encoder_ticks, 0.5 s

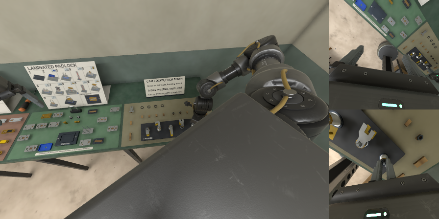R joints 68 65 -120 126 -51 -34 -64, 269 -391 56, 0 0 -100, 42 -91 0, 12. L joints 124 25 -121 96 -72 29 158, 549 228 406, 0 0 -100, 0 -100 0, 110. Torso joints 916. Head -36 58. Camera 106 -41 745, 43 -31 -85, -58 -81 0
2827,2792,682,3480,1469,1657,1314,12,3456,2329,673,3141,1234,2374,3842,110,916,1641,2704

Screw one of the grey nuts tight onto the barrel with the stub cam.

2806,2799,710,3479,1461,1656,2082,0,3456,2329,673,3141,1234,2374,3842,110,916,1642,2704
